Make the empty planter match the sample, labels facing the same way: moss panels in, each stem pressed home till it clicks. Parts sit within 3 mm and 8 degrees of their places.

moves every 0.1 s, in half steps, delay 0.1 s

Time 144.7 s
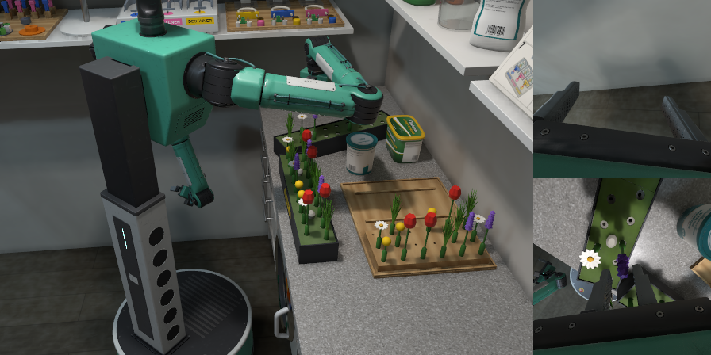C535 R544704667501600500581500442029e567662579 L400841717447544572575565515110e400731702

R545466432502500501500
R557488419502502499500
R561502413502502499500
R563506412502502499500
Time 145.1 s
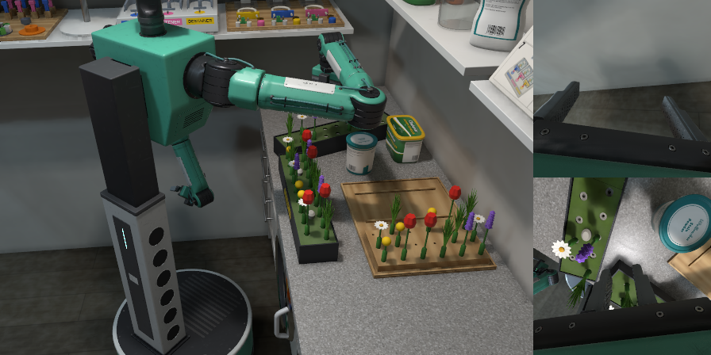C535 R555698652501600502581500441029e566657563 L400840717447544572575565516110e400731702

R561506413501502498500
R561506413501502496500
R561504413
R561504412502502499500
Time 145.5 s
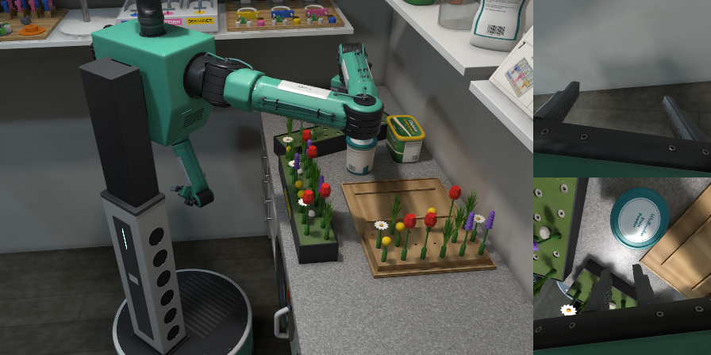C535 R569700633502600503580500440029e559653542 L400841717447544572575565516110e400731702

R561504413502502499500
R561506413501502496500
R561506413501502496500
R561504413502502499500
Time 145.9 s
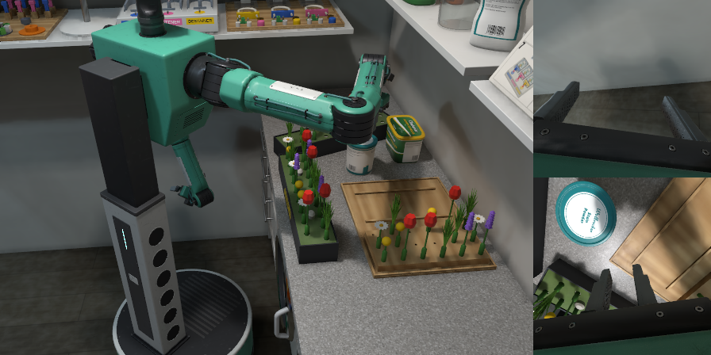C535 R583702613504600505579500439029e550647525 L400841717447544572575565516110e400731702

R561504413502502499514
R561504412501502496500e469484462
R561504412501502496500e475492472
R561504413
